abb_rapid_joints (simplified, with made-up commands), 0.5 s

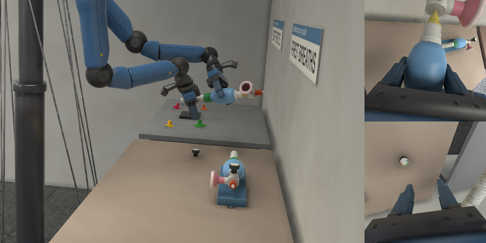R joints -12 0 101 11 -73 18, 521 -81 178, 41 28 -87, 4 95 32, 50. L joints -14 36 53 42 -73 146, 652 -76 239, 12 -69 -71, -69 -58 45, 74. Torso joints 845. Base. Camera -130 -2020 589, 29 93 -21, 96 -28 6
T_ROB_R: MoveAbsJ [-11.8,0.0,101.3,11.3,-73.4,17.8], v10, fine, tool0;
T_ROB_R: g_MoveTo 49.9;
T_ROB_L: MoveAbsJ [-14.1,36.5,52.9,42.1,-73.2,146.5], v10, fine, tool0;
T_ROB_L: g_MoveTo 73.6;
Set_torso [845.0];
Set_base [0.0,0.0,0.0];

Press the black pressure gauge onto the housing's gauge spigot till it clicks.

T_ROB_R: MoveAbsJ [-18.7,0.0,84.7,-8.1,-57.3,18.8], v200, fine, tool0;
T_ROB_L: MoveAbsJ [-14.1,36.4,53.1,42.2,-73.3,146.4], v10, fine, tool0;
T_ROB_L: g_MoveTo 59.0;
